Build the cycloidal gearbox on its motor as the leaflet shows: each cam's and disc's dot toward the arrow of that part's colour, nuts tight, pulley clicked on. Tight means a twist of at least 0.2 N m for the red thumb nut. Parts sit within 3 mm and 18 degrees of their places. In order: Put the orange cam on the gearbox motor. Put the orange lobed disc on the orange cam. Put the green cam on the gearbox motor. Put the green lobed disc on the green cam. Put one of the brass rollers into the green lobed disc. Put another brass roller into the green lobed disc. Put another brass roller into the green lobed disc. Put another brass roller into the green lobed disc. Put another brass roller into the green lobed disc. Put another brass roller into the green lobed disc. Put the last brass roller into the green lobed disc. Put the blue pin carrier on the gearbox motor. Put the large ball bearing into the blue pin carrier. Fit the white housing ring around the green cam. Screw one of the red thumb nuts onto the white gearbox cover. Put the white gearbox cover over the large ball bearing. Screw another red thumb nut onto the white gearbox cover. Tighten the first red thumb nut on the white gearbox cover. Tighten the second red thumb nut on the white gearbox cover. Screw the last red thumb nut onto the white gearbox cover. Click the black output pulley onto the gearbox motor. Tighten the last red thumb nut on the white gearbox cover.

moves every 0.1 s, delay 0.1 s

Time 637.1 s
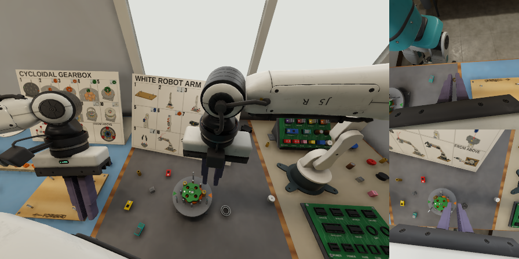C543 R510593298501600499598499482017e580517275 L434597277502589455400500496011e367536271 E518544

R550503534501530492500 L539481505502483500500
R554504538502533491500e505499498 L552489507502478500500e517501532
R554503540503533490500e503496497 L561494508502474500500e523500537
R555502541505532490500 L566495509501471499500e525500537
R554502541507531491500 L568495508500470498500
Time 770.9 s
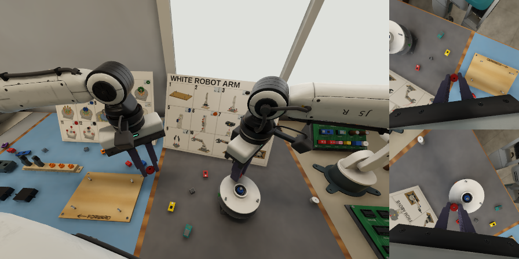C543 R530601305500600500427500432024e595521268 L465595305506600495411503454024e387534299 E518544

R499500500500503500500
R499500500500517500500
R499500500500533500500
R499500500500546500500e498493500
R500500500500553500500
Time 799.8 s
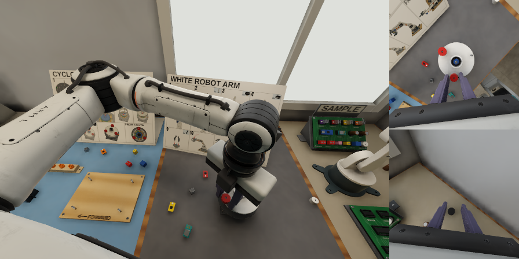C543 R703606312551581529550500413044e625534234 L519601287500600500575500434031e450535318 E518544

L500500500500444500500
L500500500500444500500
L500500500500444500500e500498500
Re501504498 L500500500500444500500
L500500500500444500500
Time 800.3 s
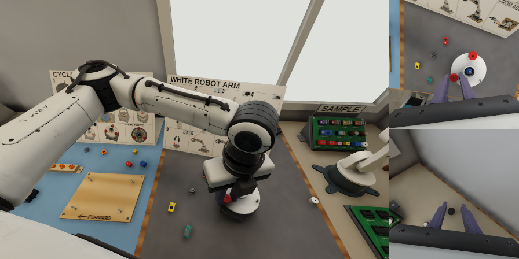C543 R703606312551581529550500413044e625534234 L519602287500600500594500534031e450535318 E518544

L500500500500444500500e500498500
L500500500500444500500
L500500500500444500500
L500500500500443500500e500498500
L500500500500443500500
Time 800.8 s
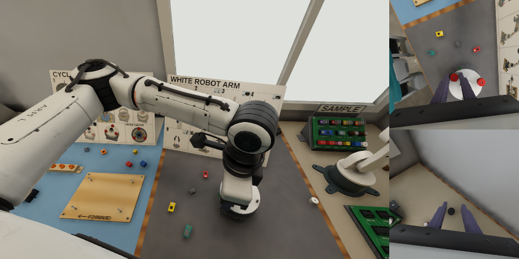C543 R703606312551581529550500413044e625535233 L519602287500600500514500599031e450534318 E518544

L500500500500444500500e499495500
L500500500500444500500
L500499500499444500500
L500499500499444500500
L500501500500444500500
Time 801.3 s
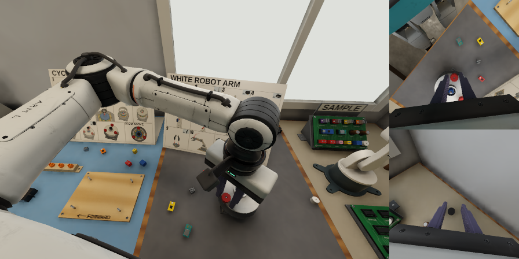C543 R703604312551581529550500413044e625534233 L519600287500600500420500560031e450531318 E518544

L500501500500444500500
L500500500500444500500e500496500
L500499500500444500500
L500500500500448500500
L500501500500455500500
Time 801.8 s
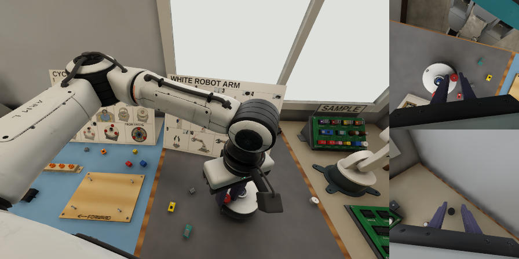C543 R703605312551581529550500413044e625534233 L519601288500600500409500459031e450531318 E518544

L500500500500468500469
L500500500500485500500
hold
L500500500
hold
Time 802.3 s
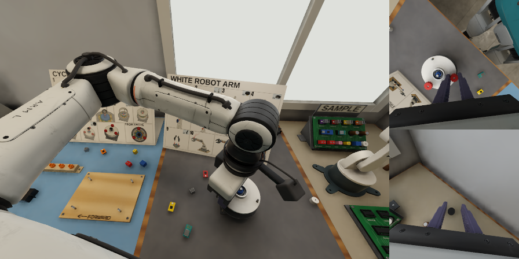C543 R703605312551581529550500413044e625534233 L519601287500600500431500427024e450531318 E518544

hold
L500500500500510500500
L500500500500526500500e500498500
L500500500500541500500
L500500500500551500500
L500500500500556500500
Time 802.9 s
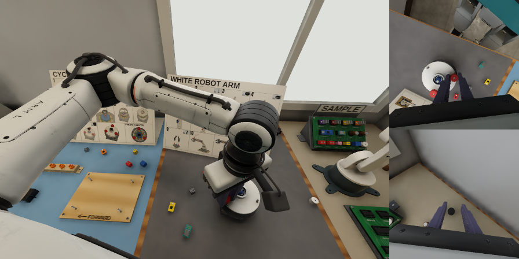C543 R703606312551581529550500413044e625534233 L519602287500600500406500466024e450531318 E518544

L500500500500558500500
L500500500500558500500e500501500
L500500500500558500500
L500500500500558500500
L500500500500558500500
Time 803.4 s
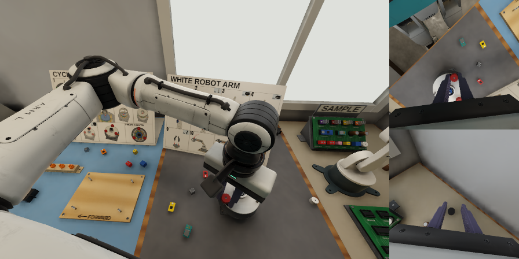C543 R703606312551581529550500413044e625534233 L519601288500600500427500568024e450533318 E518544

L500500500500558500500e499498500
L500500500500558500500
L500500500500559500500
L501500500500559500500
L500500499500559500500
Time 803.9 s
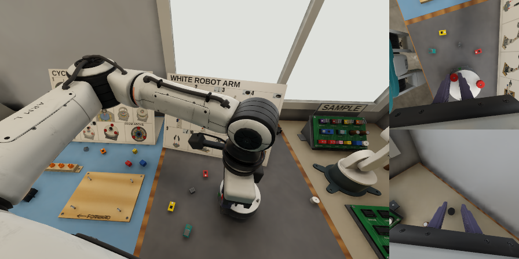C543 R703605312551581529550500413044e625534233 L519600287500600500528500596024e450533318 E518544

L500500500500559500500e500499500
L500500500500559500500
L500500500500559500500
L500500500500559500500
L500500500500559500500
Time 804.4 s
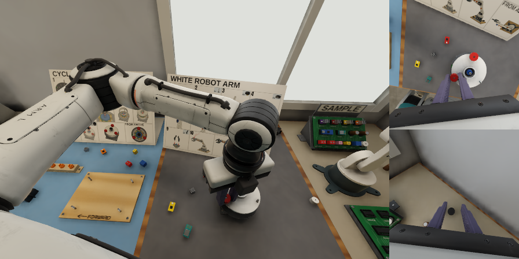C543 R703605312551581529550500413044e625534233 L519601287500600500598500518025e450534318 E518544

L500500500500558500500e500499500
L500500500500559500500
L500500500500559500500
L500500500500559500500
L500500500500555500500
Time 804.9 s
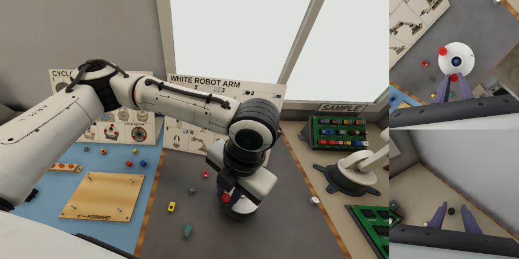C543 R703605312551581529550500413044e625534233 L519601287500600500560500420025e450534318 E518544

L500500500500548500500e500499500
L500500499500534500500
L500500499500516500500
hold
hold
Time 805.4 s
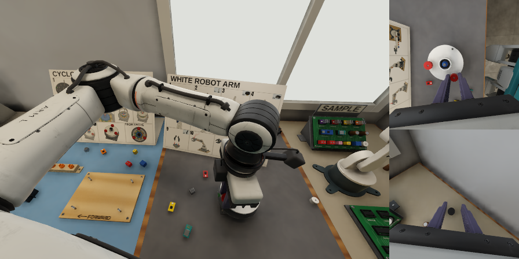C543 R703605312551581529550500413044e625534233 L519601287500600501503501400024e450535318 E518544

L500500500499507500500
L500500500499515500500
L501500500500517500500
L501500499500516500500
L500500499500511500500
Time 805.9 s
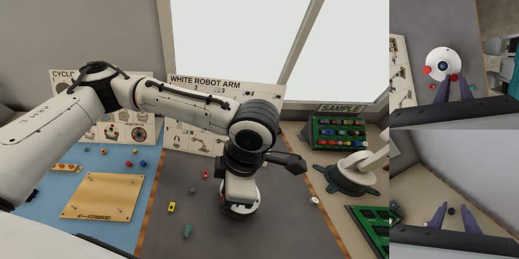C543 R703605312551581529550500413044e625534233 L519601287500600500483500401024e450535318 E518544

hold
hold
L500500500500500500510
L500500500500500500507
hold
hold
